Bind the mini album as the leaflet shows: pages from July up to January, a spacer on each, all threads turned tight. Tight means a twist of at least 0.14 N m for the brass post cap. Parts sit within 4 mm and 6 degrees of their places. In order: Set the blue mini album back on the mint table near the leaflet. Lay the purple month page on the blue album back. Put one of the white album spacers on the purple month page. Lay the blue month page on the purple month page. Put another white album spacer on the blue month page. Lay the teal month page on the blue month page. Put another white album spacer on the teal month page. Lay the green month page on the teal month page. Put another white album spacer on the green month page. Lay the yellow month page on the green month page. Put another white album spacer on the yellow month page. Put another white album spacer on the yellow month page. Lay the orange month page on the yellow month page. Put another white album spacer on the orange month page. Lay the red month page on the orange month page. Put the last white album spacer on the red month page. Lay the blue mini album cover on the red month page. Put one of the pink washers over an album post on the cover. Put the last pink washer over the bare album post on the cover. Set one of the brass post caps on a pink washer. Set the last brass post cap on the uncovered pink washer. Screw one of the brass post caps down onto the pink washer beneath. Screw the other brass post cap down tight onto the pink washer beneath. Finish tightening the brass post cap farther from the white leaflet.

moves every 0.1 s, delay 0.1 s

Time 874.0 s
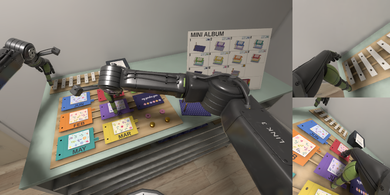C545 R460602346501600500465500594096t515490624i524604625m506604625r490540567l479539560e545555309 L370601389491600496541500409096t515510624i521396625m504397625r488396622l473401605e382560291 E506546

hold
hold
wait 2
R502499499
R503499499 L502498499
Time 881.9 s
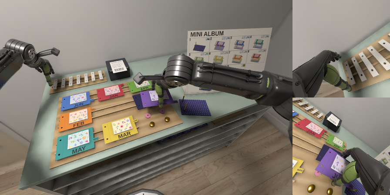C545 R512593346499600501484499599086t515496625i523597626m506597625r490542557l478542551e588552301 L369601389491599496541500409096t515510624i521396625m504397625r488396622l473401605e382560291 E506546

R553500502500506500500e537498475
R552500501500507500500
R552499501500507500500
R552498502500506500500
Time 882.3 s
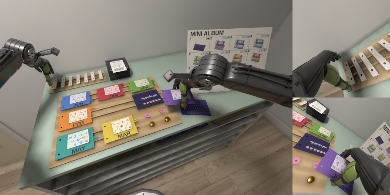C545 R535592347500600501494499600086t515496625i524597626m506597625r490543556l478542551e604551290 L369601389491599496541500409096t515510624i521396625m504397625r488396622l473401605e382560292 E506546

R552499501500506500500
R546499501500506500500
R539499501500505499500
R531499501500504499500e511498484
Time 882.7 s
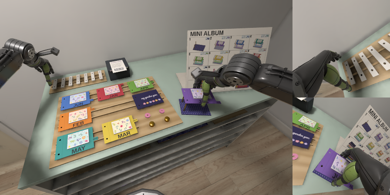C545 R556592348500600501503499600086t515496625i524597626m506597625r490543556l478542551e615552277 L369601389491599496541500409096t515510624i521396625m504397625r488396622l473401605e381560292 E506546

R523499500500503500500e508495488
R514499500e505498492
hold
hold
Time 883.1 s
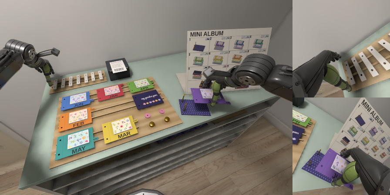C545 R564593348500600501506499600086t515496625i524597626m506597625r490543556l478542551e619552271 L369602389491599496541500409096t515510624i521396625m504397625r488396622l473401605e382560292 E506546

hold
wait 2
R495501499
R488503500499500500500
R482504501
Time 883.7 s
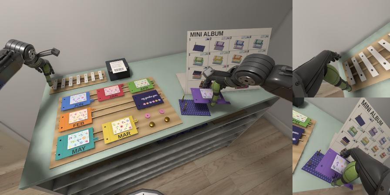C545 R563593349500600501506499600086t515496625i524597626m506597625r490543556l478542551e619552272 L369602389491599496541500409096t515510624i521396625m504397625r488396622l473401605e382560292 E506546

R480505501499500501500
R486507500
R494509500
R499508499
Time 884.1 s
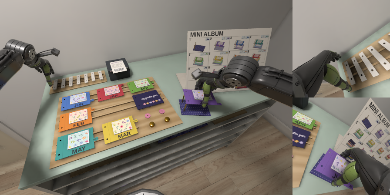C545 R556596349499600499506501600086t515496625i524597626m506597625r490543556l478542551e615554277 L369602389491599496541500409096t515510624i521396625m504397625r488396622l473401605e382560291 E506546

R501506499
R501505499
R501505499
hold
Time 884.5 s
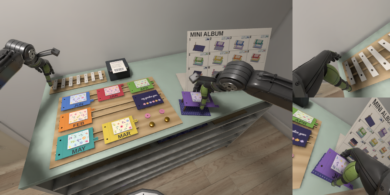C545 R555599349499600499506501600086t515496625i524597626m506597625r490543556l478542551e615555278 L369602389491599496541500409096t515510624i521396625m504397625r488396622l473401605e382560292 E506546

R501500499
hold
hold
R501506499 L502503496
R500513499 L502509494500501501500
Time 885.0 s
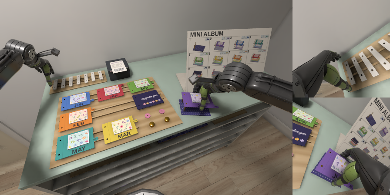C545 R555600349499600499506501600086t515496625i524597626m506597625r490543556l478542551e615556277 L369602389491599496541500409096t515510624i521396625m504397625r488396622l473401605e382560292 E506546

R500518499t500510501 L501513495500501502500
R500520499 L502514498
R501517499e500503500 L501513499
R501512499e500502500 L501509499
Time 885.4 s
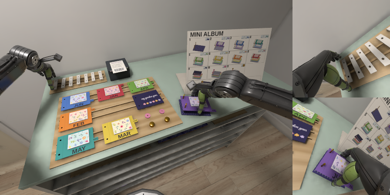C545 R555608349499600499506501600086t515496625i524597626m506597625r490543556l478542551e615559277 L369607387489599496540501408096t515510624i521396625m504397625r488396622l473401605e381562290 E506546

R501505499 L501504499
L501499499
hold
hold
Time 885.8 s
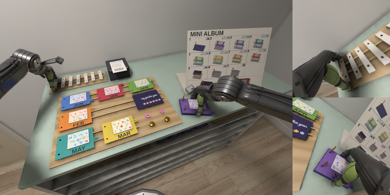C545 R555611349499600499506501600086t515496625i524597626m506597625r490543556l478542551e615559277 L369610387489599496540501408096t515510624i521396625m504397625r488396622l473401605e381563290 E506546

Rt500505501i500497500m500498500 Lt500487501i500513501m500513501r500512500l500505503
Rt500499500i500499500m500499500 Lt500494501i500504501m500502500r500508500l500502501
Rt500498500i500502500m500502500 Lt500490502i500505501m500502500r500506500l500502501
Rt500496500i500503501m500505500 Lt500502500i500499500m500504500r500505500l500502501
Ri500501501 Li500499500m500505500l500502501
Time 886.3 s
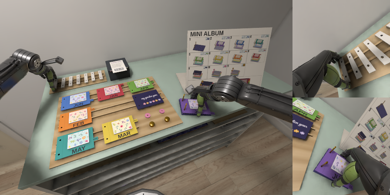C545 R555611349499600499506501600089t515494624i524597626m506597625r490543556l478542551e615559277 L369610387489599496540501408088t515504625i521401626m504401625r488405622l472403606e381563290 E506546

Ri500503500m500505500r500499502l500499501 Lm500505500l500503501
Rt500499500i500503499r500497503l501497503 Lt501500500i500501500m500499500r499500500
Rr500499505l501498505 Lt500493501i500504501m500501500r500499500
Rr500499503 Lt500496500i500504500m500503500r500501500l500501501
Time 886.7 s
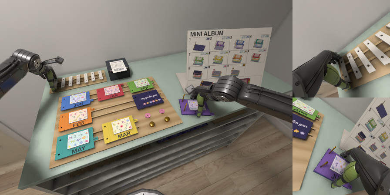C545 R555611349499600499506501600096t515491624i524601626m506603625r490542557l478540552e615559277 L369610387489599496540501408087t515506625i521400626m504407625r488409622l473407608e381563290 E506546

Ri500503499r500501505l500500502 Lt500501500i500501500m499500500r501500500
Rr500499505l500501503 Lt500497501i500503501m500501500
Rr500499505 Lt501489502i500505501m500501500r500499500
Ri500503499l500500503 Lt501484502i500507501m500503500l500499500
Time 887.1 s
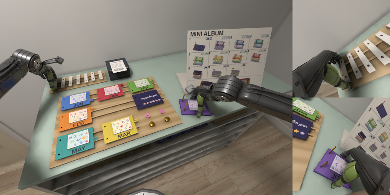C545 R555611349499600499506501600096t515490624i524600626m506604625r490541563l478539556e615559277 L369610387489599496540501408086t515505625i521402626m504407625r488409622l472408608e381563290 E506546

hold
R501495499 L501494499t501488501i499510502m500502500r500501500l500501500
R501489499 L501487499i499512502m500502500
R502480499l501500501 L503477498
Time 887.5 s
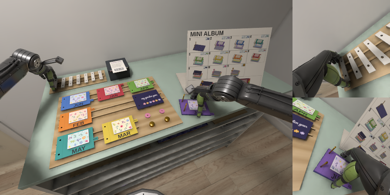C545 R555610349499600499506501600096t515490624i523601626m506604625r490540566l478539559e615559277 L369609387489599496540501408080t515500626i522400625m504410625r488408622l473408608e381563290 E506546

R503473499 L507470497500501500500r500501500
R509468499 L518468495500502501500
R518466498500499500500 L532473492500503501500
R530470498 L544481490500503500500
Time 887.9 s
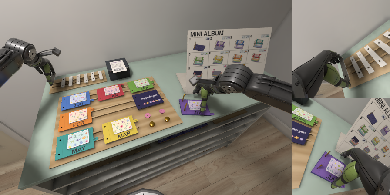C545 R557600349499600500506501600096t515490624i523601626m506604625r490540566l479539560e616555276 L373598386488599496539501408080t515501625i521401625m504411625r488410622l473412609e380559289 E506546

R541481497 L550491488500503500500e500496501
R547491496 L552498487499504500500
R549496497500500499500 L552499487499504500500
R548499497 L552500488500503499500
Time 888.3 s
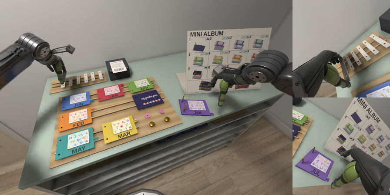C545 R573591348499600500505500600096t515490624i523601626m506604625r490540566l479539560e622552266 L393594382488599497534501406080t515501625i521401625m504412625r488410622l473412609e379558289 E506546

R546500497e511498475 L552499488500503499500
R540499497501499500500e508497478 L551500488499503500500
R534499497 L552500488499504500500
R527499497 L551499488500504500500
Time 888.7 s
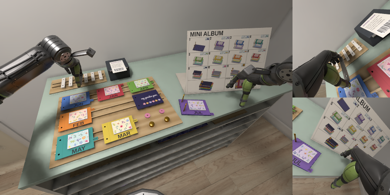C545 R593591347500600500504500600096t515490624i523601626m506604625r490540566l479539560e626552255 L416594377488599497529501404080t515501625i521401625m504412625r488410622l473412609e383560294 E506546

R519499498 L551500488500503500500
R511499499 L550500488499503500500e521501519
L551500488499504500500
R500499499 L551499488500503499500
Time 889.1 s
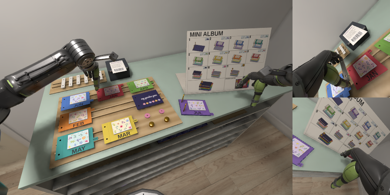C545 R602591347500600500504500600096t515490624i523601626m506604625r490540566l479539560e627552252 L439595372488599498524501403080t515501625i521401625m504412625r488410622l473412609e391562301 E506546

L551500487500503499500
L551500488500503500500
L551499488500504500500e535500519
L551499488499504500500e535498517
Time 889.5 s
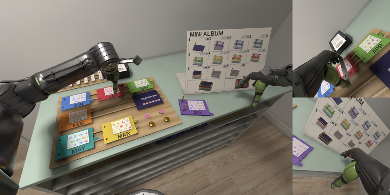C545 R602591347500600500504500600096t515490624i523601626m506604625r490540566l479539560e627552251 L462595367488599499519501402080t515501625i521401625m504412625r488410622l473412609e404563310 E506546

L550500488499503500500
R499498499 L550500488500503499500
L550500488500503499500
L550499488500503500500
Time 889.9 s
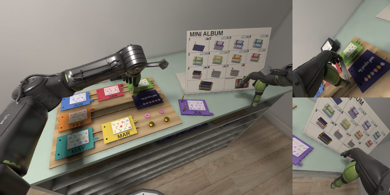C545 R602591347500600500504500600096t515490624i523601626m506604625r490540566l479539560e627552251 L485595362488599499514501401080t515501625i521401625m504412625r488410622l473411609e421563317 E506546

L550499487500504500500e544495507
L551500487500504499500e540484505
L551499488500503499500e541476503
L550499488500503500500e545480500
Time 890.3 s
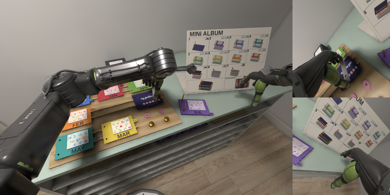C545 R602591347500600500504500600096t515490624i523601626m506604625r490540566l479539560e627552251 L507595357488599499509500400080t515501625i521401625m504412625r488410622l473411609e439560320 E506546

Re500500500 L548500488500503500500e546489496
Re500497499 L545499488500503499500e541488494
Re500498500 L537498490501503499500e534481493
L528500492e527486493
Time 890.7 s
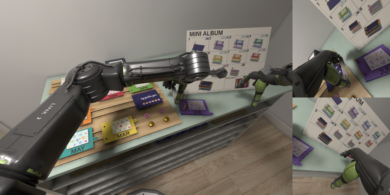C545 R602591347500600501504499600096t515490624i523601626m506604625r490540566l479539560e627551251 L529595352488599500505500400080t515501625i521401625m504412625r488410622l473411609e458552319 E506546

Re500499500 L521498494500502499500e522493493
L513499496i499513502e514497495
Re500503500 Le507500498
hold
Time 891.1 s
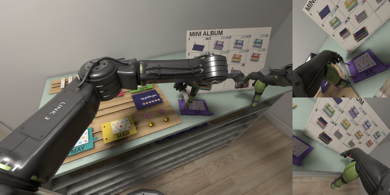C545 R602590347500600500504500600096t515490624i523601626m506604625r490540566l479539560e627551251 L539594350488599500502500400080t515501625i521401625m504412625r488410622l473411609e467547316 E506546

hold
hold
hold
hold
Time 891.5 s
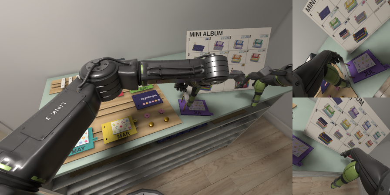C545 R602591347500600500504500600096t515490624i523601626m506604625r490540566l479539560e627551251 L539595350488599500502501400080t515501625i521401626m504412625r488410622l473411609e467549316 E506546

R498498499 L497499499
hold
R498498499 L498499500
hold
hold
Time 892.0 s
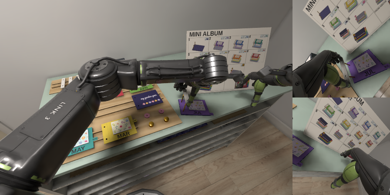C545 R601591347500600500504500600096t515490624i523601626m506604625r490540566l479539560e627551251 L539595350488599500502501400080t515501625i521401626m504412625r488410622l473410609e467549316 E506546

L496501499501501500500
L494504500
L494506500
L497506500500501499500
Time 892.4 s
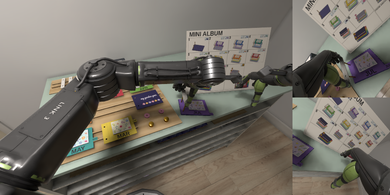C545 R601591347500600500504500600096t515490624i523601626m506604625r490540566l479539560e627551251 L537597350488599501501501400080t515501625i521401626m504412625r488410622l473410609e466549317 E506546

L499505500t500489501
L499505499
L499505499
L499505499
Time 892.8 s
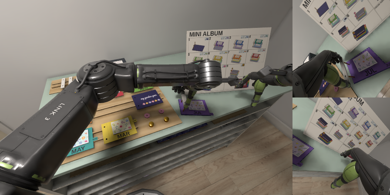C545 R601591347500600500504500600096t515490624i523601626m506604625r490540566l479539560e627551251 L537600350489599501500501400080t514501625i521401626m504412625r488410622l473410609e465551317 E506546

L499503499
hold
hold
hold
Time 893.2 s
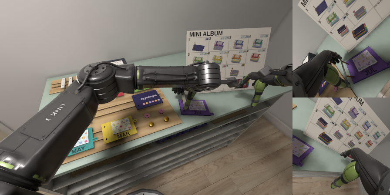C545 R601591347500600500504500600096t515490624i523601626m506604625r490540566l479539560e627551251 L537601350489599501500501400080t514502625i521402626m504412625r488410622l473410609e465552317 E506546

L495496499
L491491500
L487484500501499500500t501487501i500506501m500501500l500498499
L483480500501498500500t501493499i500500499m500502499r500499500
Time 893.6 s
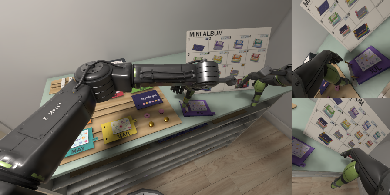C545 R601591347500600500504500600096t515490624i523601626m506604625r490540566l479539560e627551251 L535599350489599501500501400064t515492626i520413627m504412625r488410622l473410609e463551318 E506546

L473485501500496501500t500508498i501494498m500498500
L478494501t500509498i501496498l499497499
L491498500500499500500i501497499
L499499499i500501500
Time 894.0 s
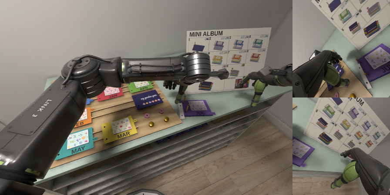C545 R601591347500600500504500600096t515490624i523601626m506604625r490540566l479539560e627551251 L527594351488599501504502400071t515495625i521408625m504410625r488409622l473411609e456549319 E506546

hold
hold
Rt500499500i498503499m500491500
Ri496504499m499465492
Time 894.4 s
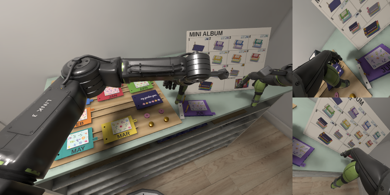C545 R601591347500600500504500600096t515490624i523601626m506604625r490540566l479539560e627551251 L527594351488599501504502400072t515497624i521410626m504410625r488409622l473410609e456549319 E506546

Rt500498499i493504498m499446469
Ri493503498m500452455
Ri496501499m501474462
Ri498501500
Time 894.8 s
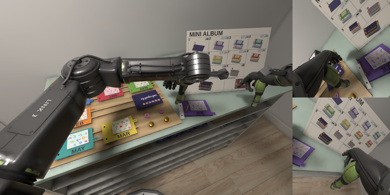C545 R601591347500600500504500600073t515489623i516605624m505547590r490540566l479539560e627551251 L527594351488599501504502400072t515497624i521410626m504410625r488409622l473410609e456549319 E506546

Rt500499500m501498493
Rm500500494
hold
Rt500505501i500496501 Lt500502500i500498500m500498500r500498500l500496499
